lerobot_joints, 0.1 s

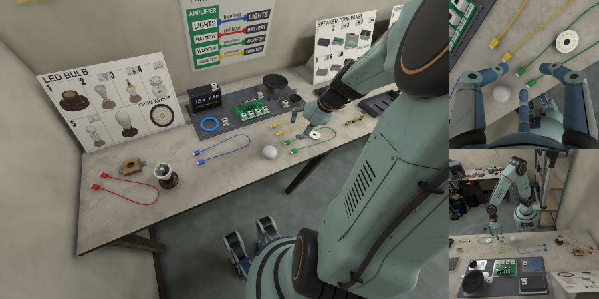R joints 43 6 119 28 38 99, 338 -266 94, 26 -1 -97, -92 -30 -24, 59, tips 0 -38 147, 32 19 147, -33 18 147. Torso joints 149. Base. Head -23 56. Camera 49 182 587, 52 -22 -83, -39 -92 0
{"j1.pos": 43.5, "j2.pos": 6.0, "j3.pos": 119.1, "j4.pos": 28.4, "j5.pos": 38.2, "j6.pos": 99.2, "grip.pos": 41, "thumb_x.pos": 0.0, "thumb_y.pos": -37.5, "thumb_z.pos": 147.0, "index_x.pos": 32.3, "index_y.pos": 18.6, "index_z.pos": 146.5, "middle_x.pos": -32.6, "middle_y.pos": 18.5, "middle_z.pos": 146.9, "t1.pos": 148.7, "forward.pos": 0.0, "left.pos": 0.0, "turn_left.pos": 0.0, "pan.pos": -23.0, "tilt.pos": 55.6}

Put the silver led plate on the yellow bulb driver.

{"j1.pos": 45.9, "j2.pos": 14.0, "j3.pos": 108.7, "j4.pos": 18.9, "j5.pos": 44.9, "j6.pos": 110.3, "grip.pos": 41, "thumb_x.pos": 0.0, "thumb_y.pos": -37.6, "thumb_z.pos": 147.0, "index_x.pos": 32.8, "index_y.pos": 18.4, "index_z.pos": 146.4, "middle_x.pos": -32.7, "middle_y.pos": 18.4, "middle_z.pos": 146.9, "t1.pos": 148.6, "forward.pos": 0.0, "left.pos": 0.0, "turn_left.pos": 0.0, "pan.pos": -22.9, "tilt.pos": 55.6}
